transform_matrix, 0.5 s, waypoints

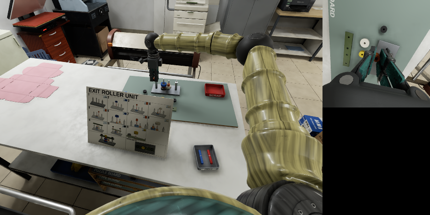R 889 -328 148, 0 0 -100, 85 -53 0, 13. Base. Head -24 46. Camera 124 -34 719, 64 -29 -72, -41 -91 0
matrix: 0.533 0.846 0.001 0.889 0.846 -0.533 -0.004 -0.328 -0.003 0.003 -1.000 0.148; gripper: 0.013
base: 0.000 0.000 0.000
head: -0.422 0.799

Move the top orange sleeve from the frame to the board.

matrix: 0.533 0.846 -0.001 0.870 0.846 -0.533 -0.001 -0.252 -0.001 -0.001 -1.000 0.087; gripper: 0.000
base: 0.000 0.000 -0.001
head: -0.420 0.798
